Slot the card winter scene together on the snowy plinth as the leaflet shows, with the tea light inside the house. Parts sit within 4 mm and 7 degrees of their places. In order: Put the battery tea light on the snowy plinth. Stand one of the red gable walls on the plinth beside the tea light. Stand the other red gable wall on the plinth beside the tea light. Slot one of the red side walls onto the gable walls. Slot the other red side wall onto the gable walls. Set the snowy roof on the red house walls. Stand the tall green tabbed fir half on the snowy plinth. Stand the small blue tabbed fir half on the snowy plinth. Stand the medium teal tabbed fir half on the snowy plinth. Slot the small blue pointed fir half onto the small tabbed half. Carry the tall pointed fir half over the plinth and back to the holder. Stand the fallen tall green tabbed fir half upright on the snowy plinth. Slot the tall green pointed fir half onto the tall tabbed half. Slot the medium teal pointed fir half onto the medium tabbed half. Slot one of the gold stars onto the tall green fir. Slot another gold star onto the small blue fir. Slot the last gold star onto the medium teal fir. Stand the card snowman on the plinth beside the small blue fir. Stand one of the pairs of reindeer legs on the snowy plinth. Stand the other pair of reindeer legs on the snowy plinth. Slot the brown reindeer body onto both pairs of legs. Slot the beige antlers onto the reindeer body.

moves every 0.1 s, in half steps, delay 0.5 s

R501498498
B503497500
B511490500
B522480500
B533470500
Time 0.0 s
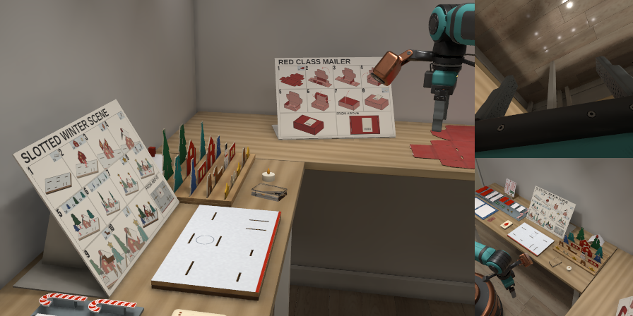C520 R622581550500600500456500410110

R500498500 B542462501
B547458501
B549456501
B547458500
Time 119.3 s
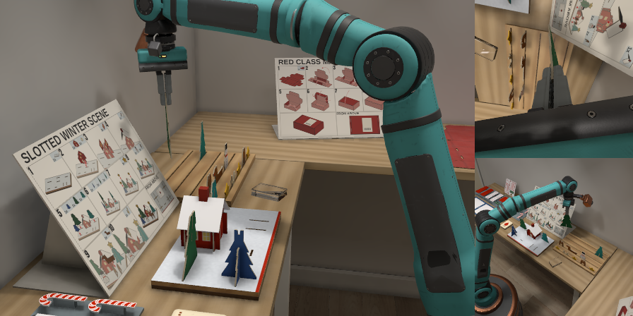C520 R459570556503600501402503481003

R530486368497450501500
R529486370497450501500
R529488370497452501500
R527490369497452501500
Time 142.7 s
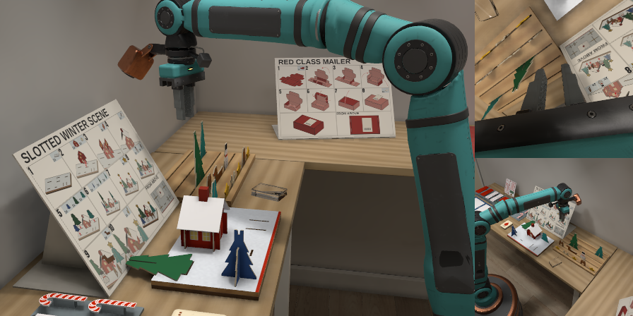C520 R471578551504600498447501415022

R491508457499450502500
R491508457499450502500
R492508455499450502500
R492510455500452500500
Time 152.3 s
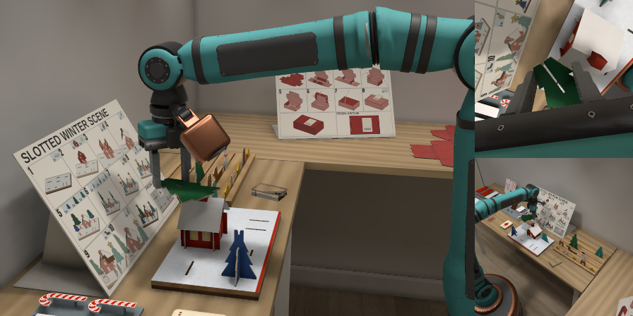C520 R469595491500600500589500546049

R553498558502548501500
R555496559502550501500
R555498559502550501500
R555498559500550500500
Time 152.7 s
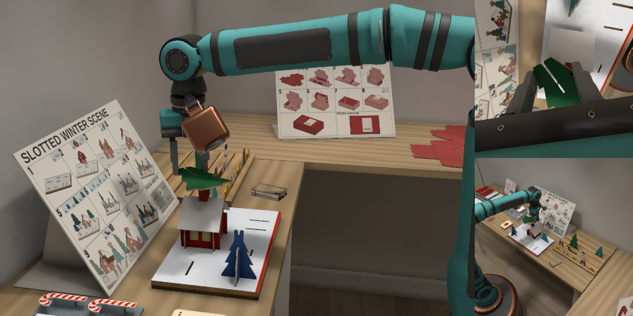C520 R478593502500600500599500515049

R553500558501548498500
R553498558501548498500
R553498558501548498500
R552498555500548500500
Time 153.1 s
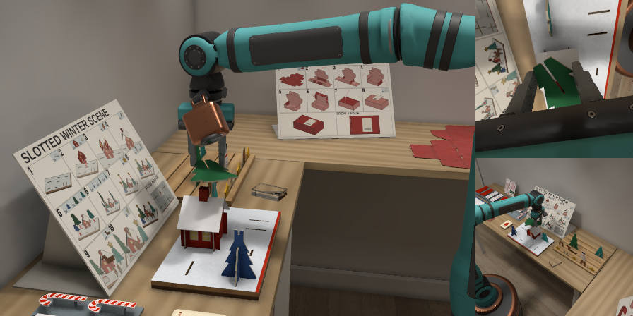C520 R486593511500600500600500491049

R538498539500534500500
R521498520
hold
hold
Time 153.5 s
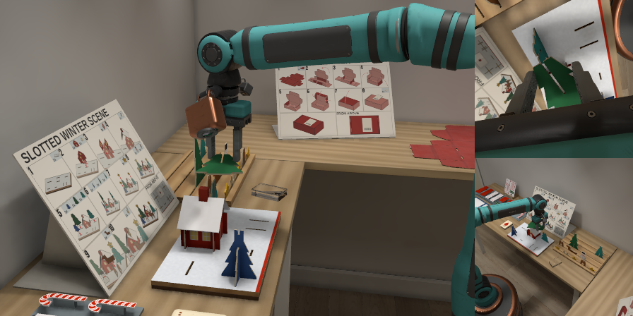C520 R495593522500600500591500459049

hold
hold
hold
R502498496
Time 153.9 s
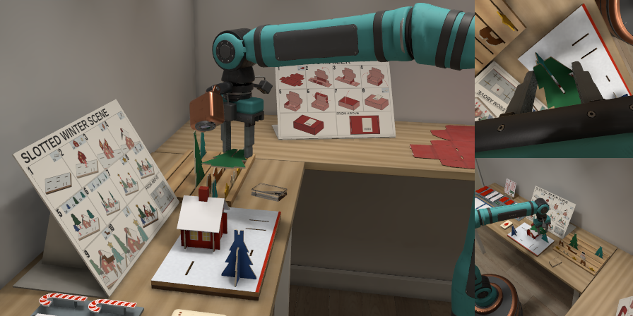C520 R502593530500600499580499441049

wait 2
R518500517502516501500
R535500537502532501500
R549500553500546500500
R553500558500550500500
R553500558500550500500
R556500557502550501500
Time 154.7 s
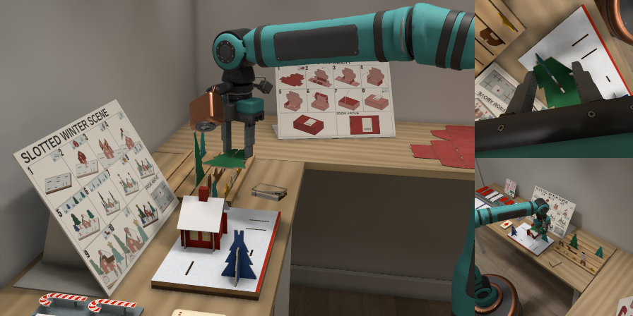C520 R502593530500600500580499441049

R556498557502548501500
R554500556501548498500
R553502558501548498500
R553504558501550498500
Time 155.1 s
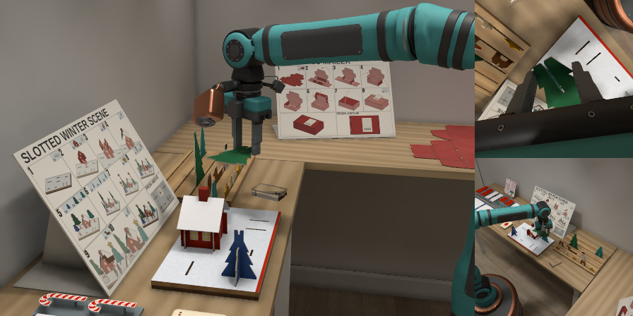C520 R507593536500600500569500427049

R553506558502550501500
R554506556502550501500
R554510556502548501500
R554514556501550498500
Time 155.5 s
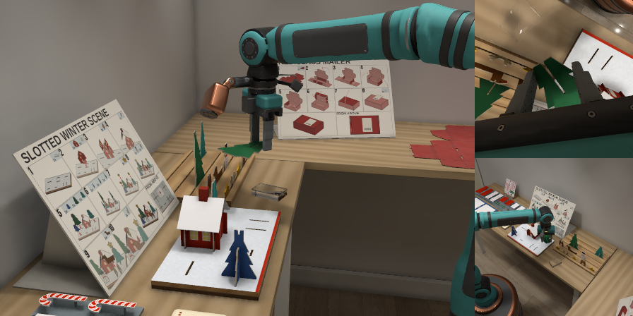C520 R517594547500600500542500409049

R553518558501550498500
R553522558501550498500
R553528558500548500500
R554536556502548501500
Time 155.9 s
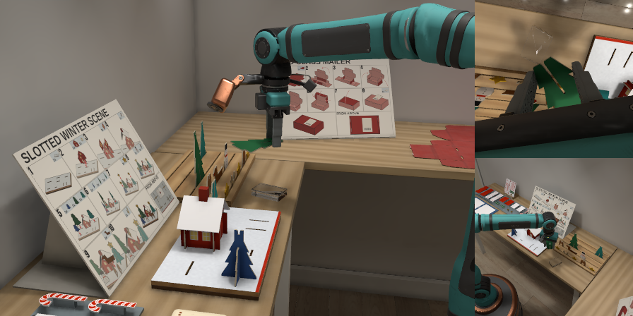C520 R524595556500600500518500402049

R554550556502548501500
R552564555503548499500
R545588547501542498500
R536610538501534498500
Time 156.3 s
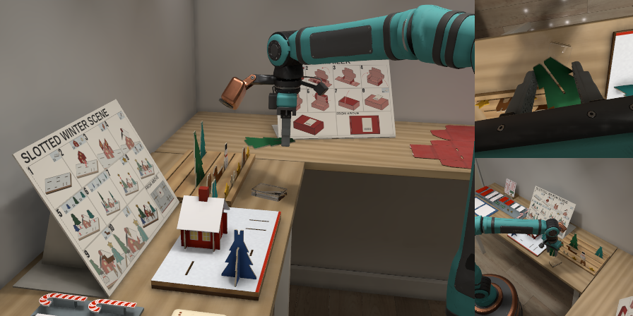C520 R534598567500600500485500401049

R523614521
R513600509502510501500
R504564500
R501530498
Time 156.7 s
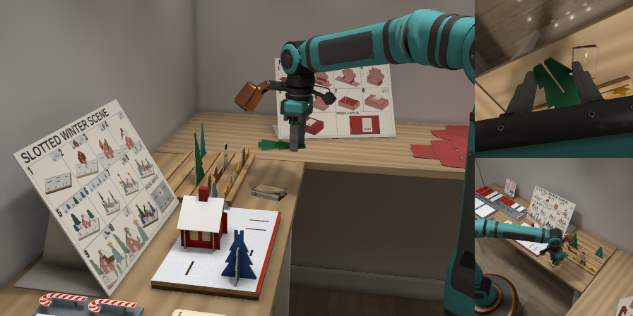C520 R542606577499600500458500409049

R501506498500500500500
hold
hold
hold
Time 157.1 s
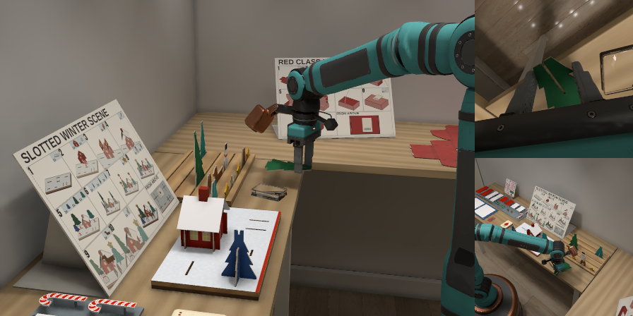C520 R547624582500600500445500417049

R503510495500496500500
R504522493500492500500
R504532493500490500500
R503530495500494500517
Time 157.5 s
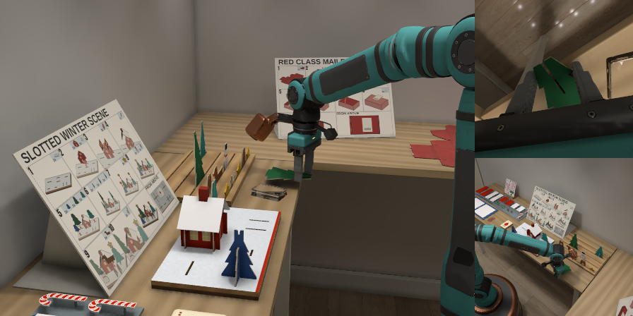C520 R547628582500600500444500417049

R502520496
hold
hold
hold
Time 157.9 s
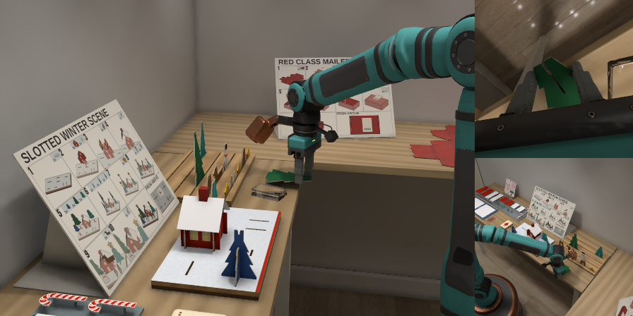C520 R547630582500600500447500415049

hold
R502472496501502503500
R505450496499504506500
R506436494494510515500
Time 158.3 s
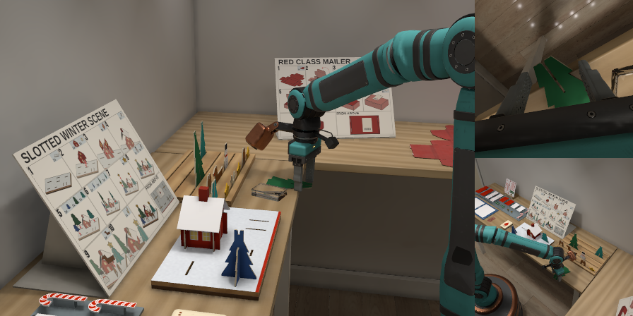C520 R548634582500600500448500415066

R506444494490516527500
R504454493486520534500
R506460494485524537460
R506464492484524539500
R509468491484524539500
R511470492484524539500
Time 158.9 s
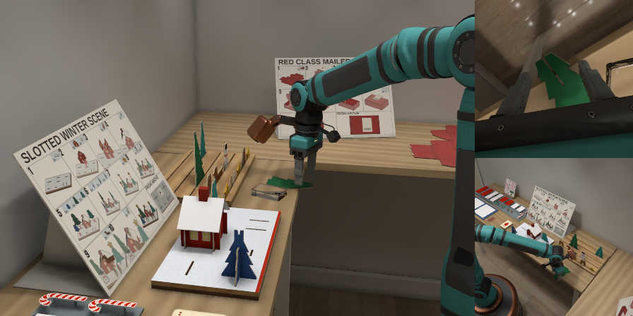C520 R548628582497600499446497416066

R513472493484524539500
R513476493484524539500
R515480492485524540500
R515482492486524538500
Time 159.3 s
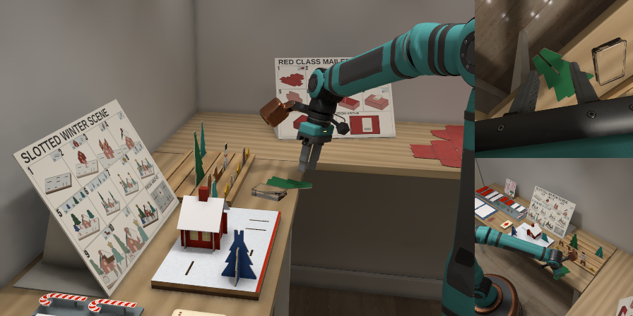C520 R549622581480598493439481423043

R517484493485524537500
R517488493484524539500
R518490496484524539500
R517494493484524539500
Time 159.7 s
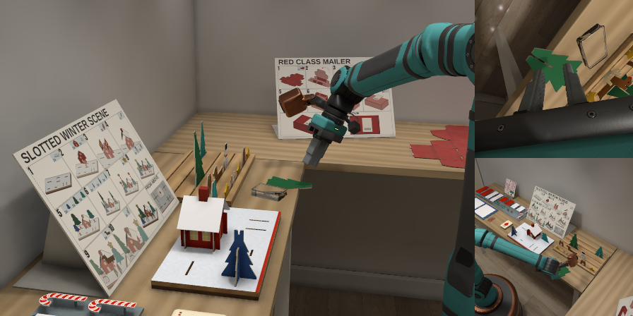C520 R551617580454588488436458436026

R516494495485524537500
R516500495485524537500
R518502496484524539500
R517504498485522540500
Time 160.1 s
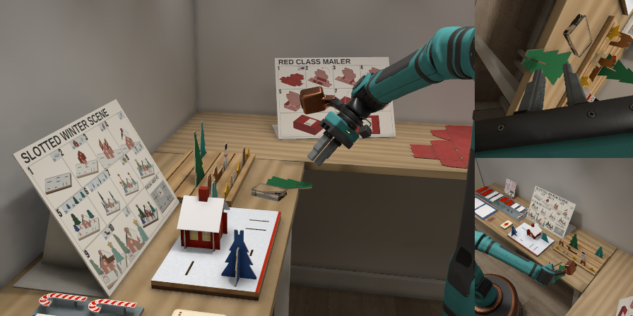C520 R553615579437577488438441448026

R517508498485524540500
R514510499484524539500
R514512499485524537500
R512516499485524537500
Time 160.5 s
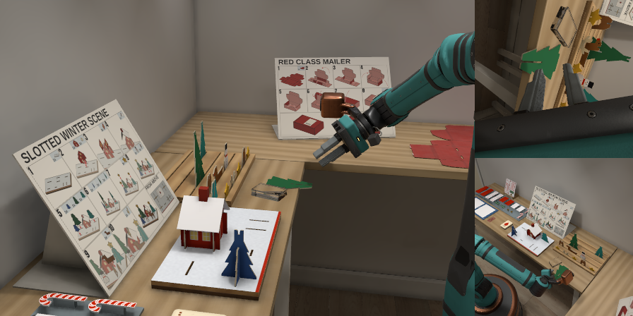C520 R556614579420560491447424463026

R511518501485524537500
R508522502484524539500
R505526503484522539500
R501540503486520534500
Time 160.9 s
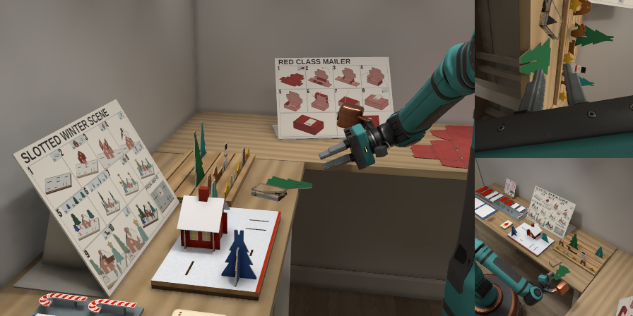C520 R559616579407537500464409478026

R495556504489516528500
R487568502493510517500
R482570504
R484548500
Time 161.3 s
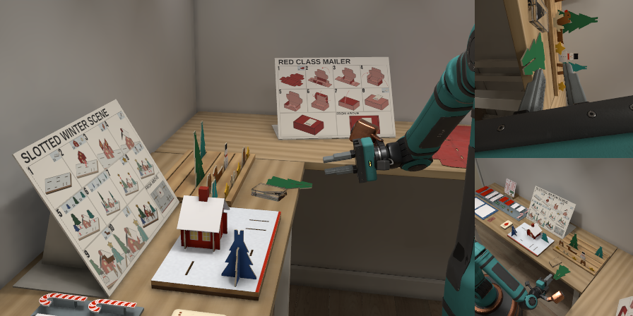C520 R560618579402519509480403490026

hold
R499504497
hold
hold
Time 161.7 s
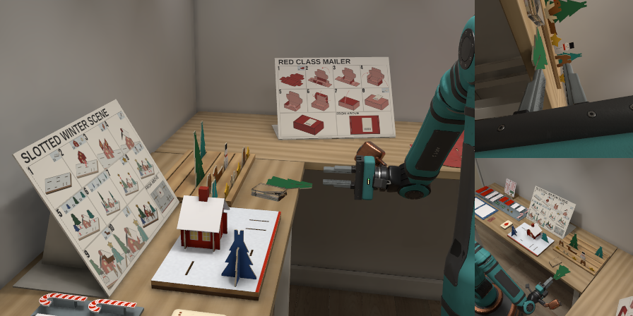C520 R560627580402501520499400500026

hold
R486496501
R468496505
R452496508
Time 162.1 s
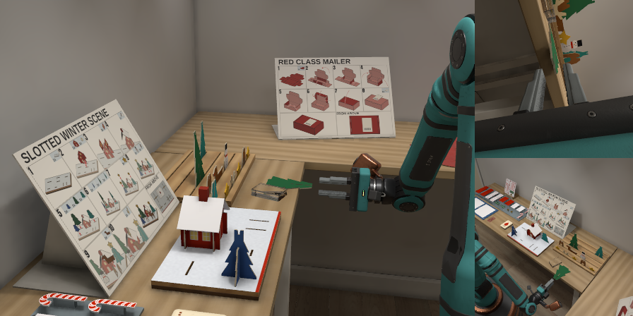C520 R558634581402500520500400500026

R450498509
R452498508
R458498507
R470498505
hold
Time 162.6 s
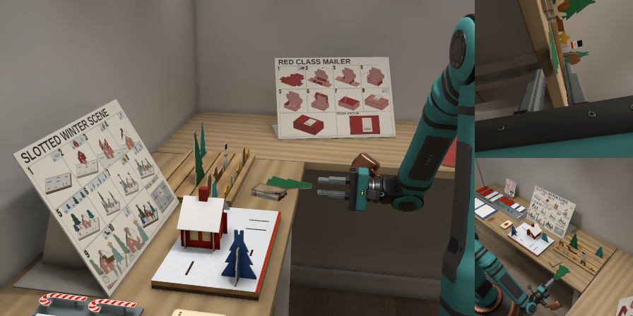C520 R556634581402500520500400500026

hold
R499496497502500501474
hold
hold
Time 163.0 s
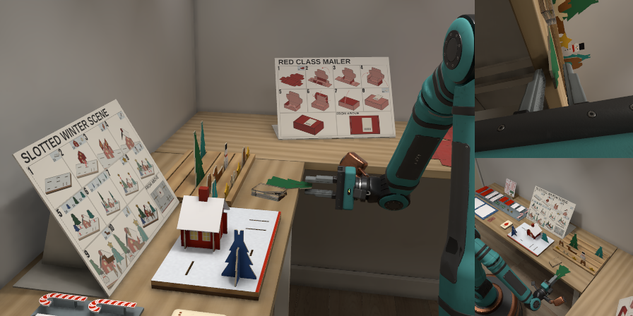C520 R548634583402500520500400500026

R501498498
hold
hold
R502476496499500497500
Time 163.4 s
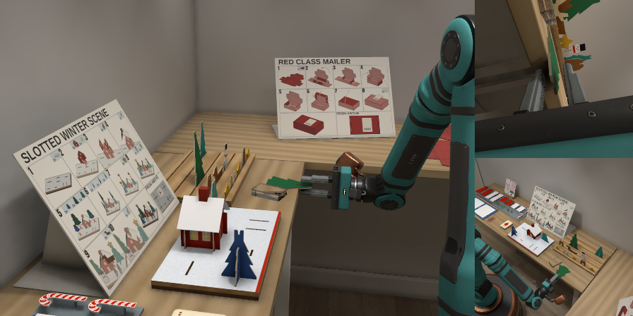C520 R546634583402500520500400500025

R500452496498500492500
R498428492495500479500
R496418486493502467500
R493414480491500457500
R491414475491500454500
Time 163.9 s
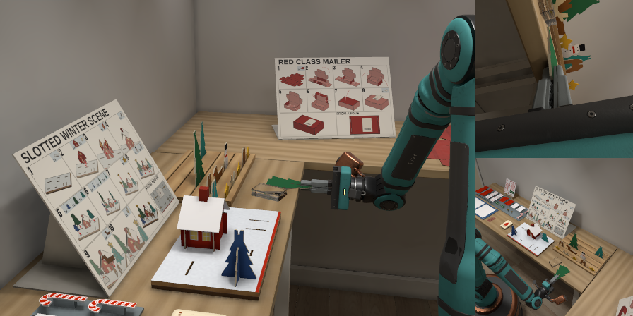C520 R546634583402500520500400500003

R487414468490500451500
R484416462492502452500
R478416452492502452500
R475416446492500452500
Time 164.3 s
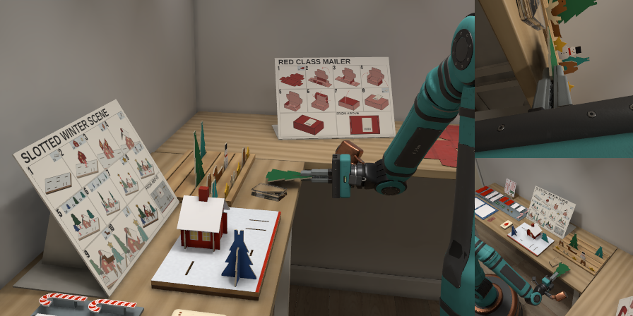C520 R545625582402509520491400502003

R471418437489500453500
R465420429489500453500
R460424422489500453500
R457428416492500452500
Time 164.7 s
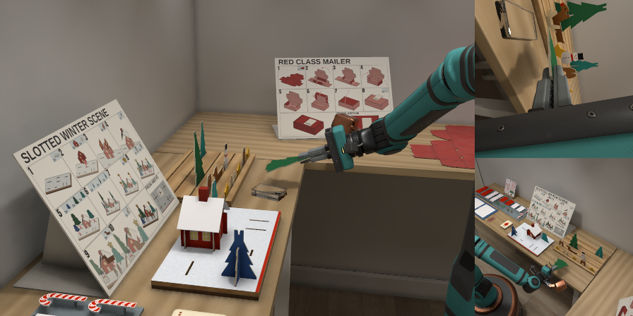C520 R543611578409536518465407508003

R453432409489500453500
R450434403489500453500
R446438398489500453500
R443440395489500453500
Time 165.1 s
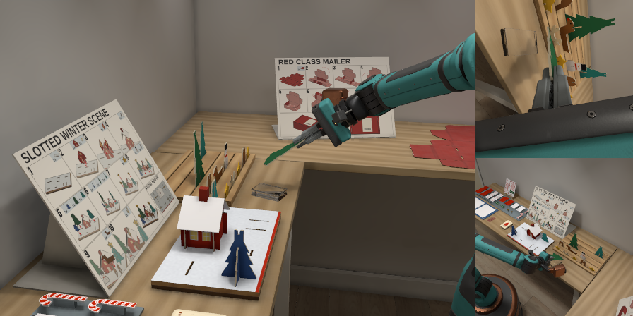C520 R538598568422560516441420512003

R442444392489500453500
R441450389488500455500
R438454387488498455500
R437460385488498455500
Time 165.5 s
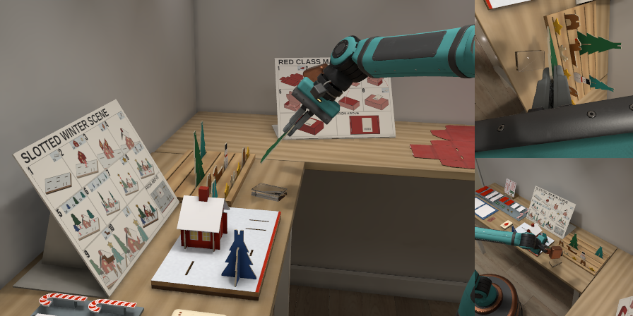C520 R532588555439578513424437516003

R435464384488498455500
R434468383488500459500
R429472383490500472500
R426476381
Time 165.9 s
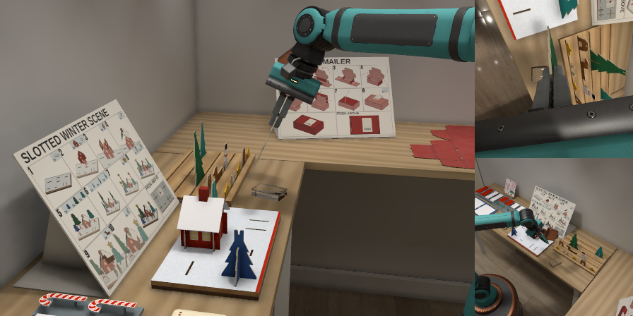C520 R521577536465593508409464519003

R424484380
R424490380
R423504381
R422514383
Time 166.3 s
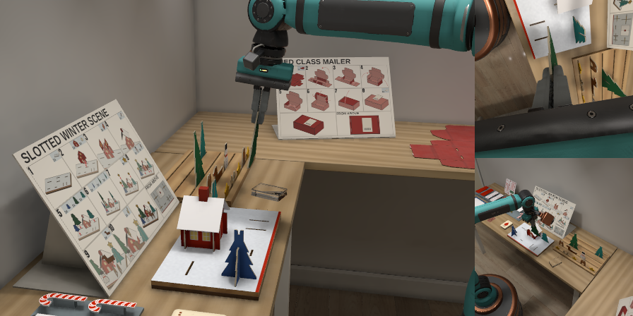C520 R511571517490599504403489520003

R425534387
R428552393
R440582409
R451602426
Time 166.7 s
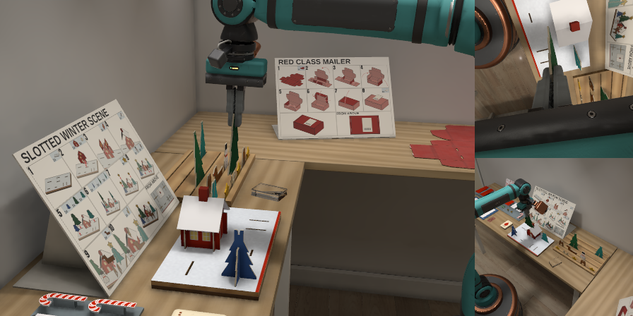C520 R499567497496600502402496521003

R467622451
R479630471
R492620489
R498600499
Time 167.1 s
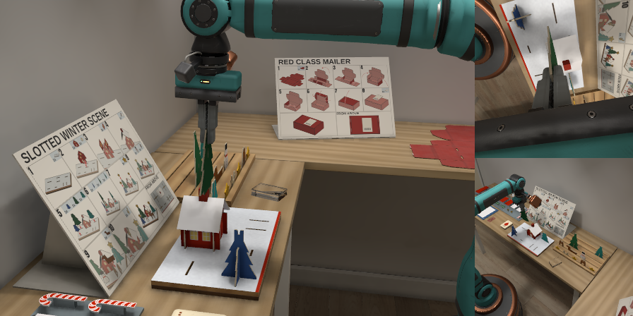C520 R486571479496600502402496520003

R502562501500500500500
R502530501
hold
hold
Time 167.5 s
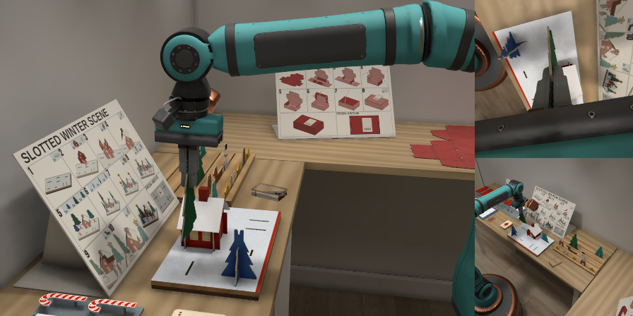C520 R479590468496600501402496520003

hold
hold
hold
R504498502
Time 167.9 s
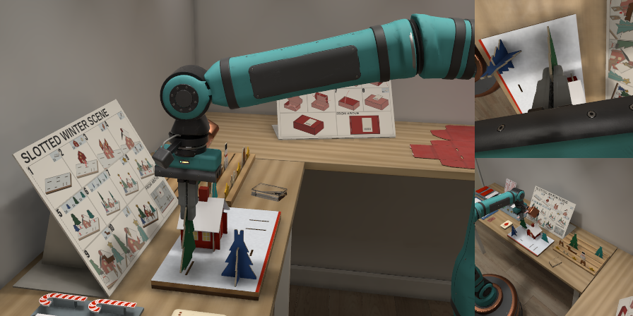C520 R479603468496600501402496520003

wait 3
R502504501
R502510501
R502514501
R503514499
R505508498
R507506499
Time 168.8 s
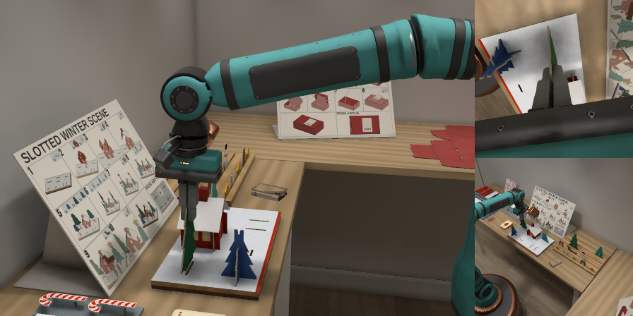C520 R479603468496600501402496520003

R508506498
R510506498
R503510499500498496500
R497512501499498493500
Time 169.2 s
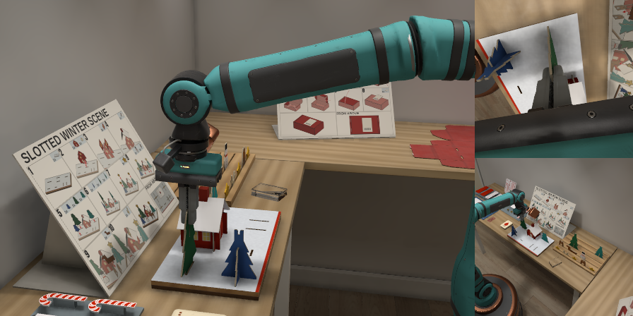C520 R479605468497600501402497520003

R495516502498498490500
R495522502
R497522501500500496500
hold
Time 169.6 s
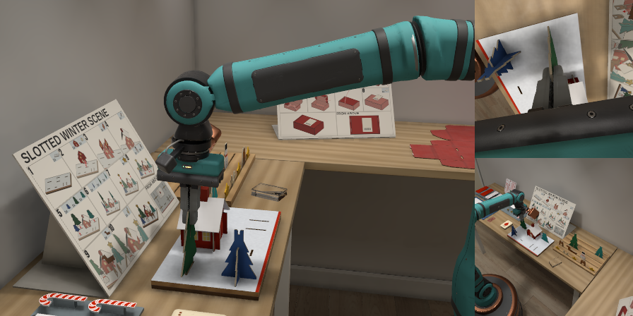C520 R479605468495600501402495520003

hold
hold
R503510499
R505498498501500503500
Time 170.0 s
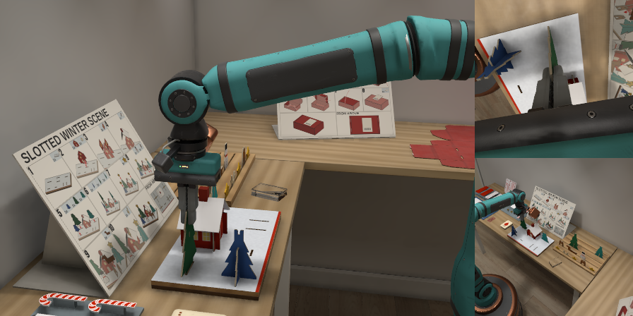C520 R479605469498600500402498520003

R505488498
R505480498502500505500
R505478498
hold
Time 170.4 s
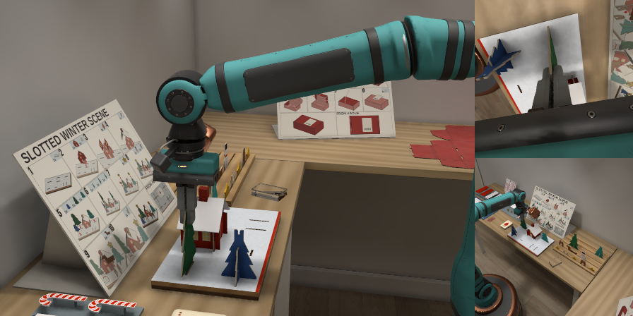C520 R478605469499600500402499520003

hold
hold
R500504500
R500512500499500502500
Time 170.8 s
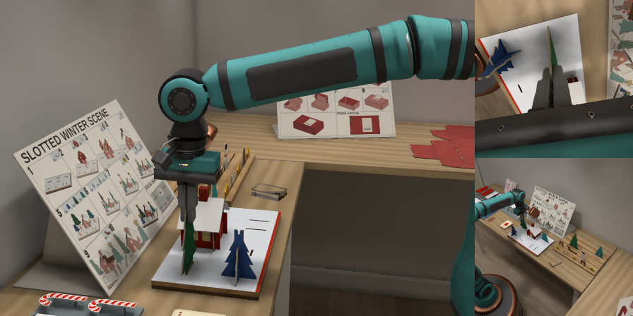C520 R479603468497600500402497520003

R500516500
R503514499
R505506498
R507502499
R510502498
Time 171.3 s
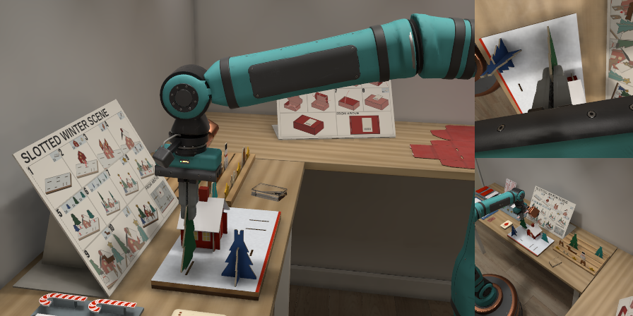C520 R479603468497600500402497520003

R510502498
R510502498
R510500498
hold
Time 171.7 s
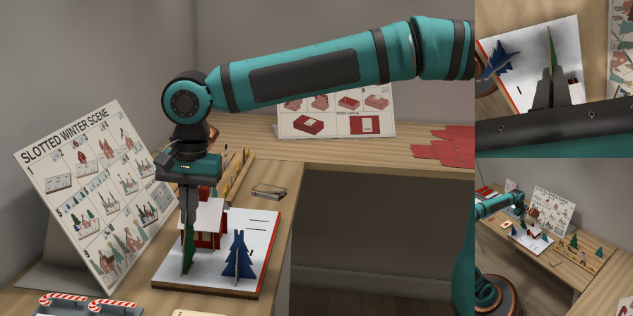C520 R479605468496600500402496520003

R507500499
R500502500500500496500
R493506501499500493500
R490512502498500490500
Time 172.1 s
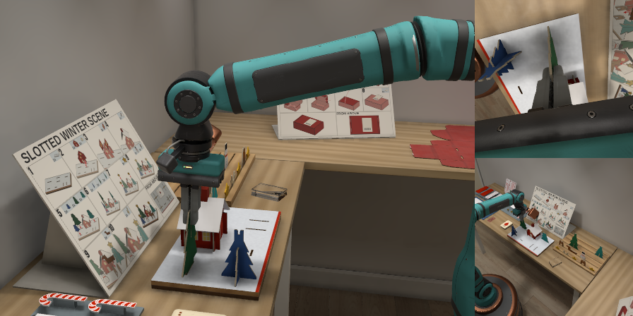C520 R480605468495600500402495520003

R492516502
hold
hold
R502506501500500500500
